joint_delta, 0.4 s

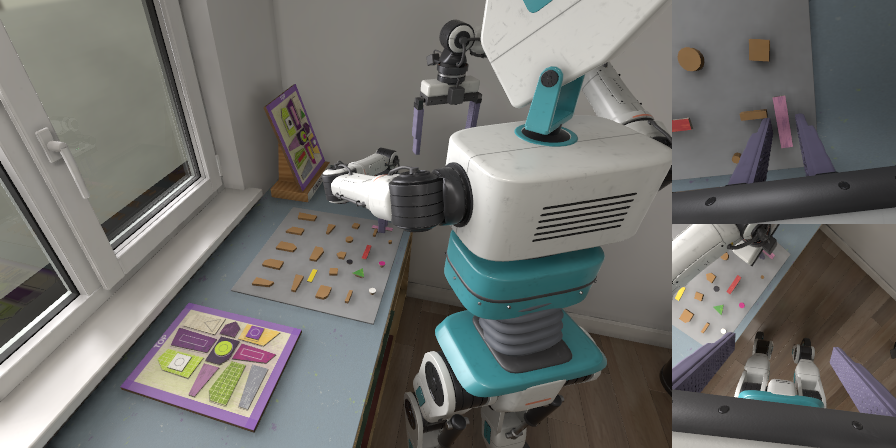R joints 117 6 -85 87 -63 98 -95, 370 40 1151, 0 0 -100, 0 -100 0, 128. L joints 68 18 -85 61 -108 79 105, 553 128 779, 0 0 -100, 87 -48 0, 32. Torso joints 390. Base. Camera -491 485 1590, 80 -14 -59, -21 -98 -4

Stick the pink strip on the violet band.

L500500500499500500500479 B500500500
